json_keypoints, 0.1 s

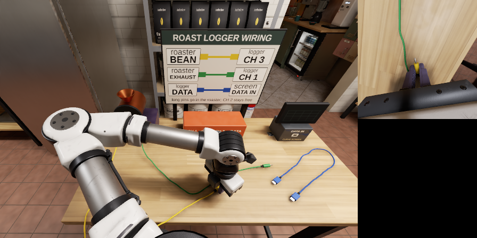R 503 -122 13, 4 -7 -100, -83 -56 0, 11. Base. Camera 254 4 527, 76 3 -65, 4 -100 0
{"arm": {"points": [497.3, -114.6, 132.4, 515.6, -113.6, 12.8, 489.8, -131.2, 12.8]}, "base": [0.0, 0.0, 0.000]}

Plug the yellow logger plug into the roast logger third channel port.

{"arm": {"points": [497.5, -114.6, 131.4, 511.4, -116.8, 11.8, 494.6, -128.2, 11.8]}, "base": [-0.1, 0.0, 0.000]}
